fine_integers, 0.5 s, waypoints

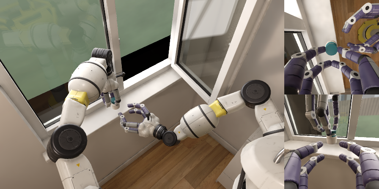R 827 166 68, 82 56 -11, 56 -83 0, 62, tips 29 -45 233, 29 42 233, -29 43 233, -29 -43 233. L 902 249 137, 0 0 -100, -99 -17 0, 40, tips 30 32 234, 29 -34 234, -29 -10 227, -29 10 227. Camera 75 298 1038, 66 -21 -72, -31 -95 0
82702,16646,6773,-19910,-6141,-17859,6187,2911,-4543,23342,2948,4204,23312,-2948,4323,23333,-2948,-4300,23344,90192,24941,13684,-23982,20244,5,3960,2956,3152,23435,2948,-3368,23426,-2948,-1017,22688,-2948,1016,22688

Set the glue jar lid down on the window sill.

89776,21340,5807,-20044,-6095,-17836,6550,2911,-4543,23442,2948,4604,23412,-2948,4623,23433,-2948,-4600,23444,90159,24914,13796,-23893,20349,5,2545,2950,509,22445,2948,440,21930,-2948,143,22080,-2948,-144,22080
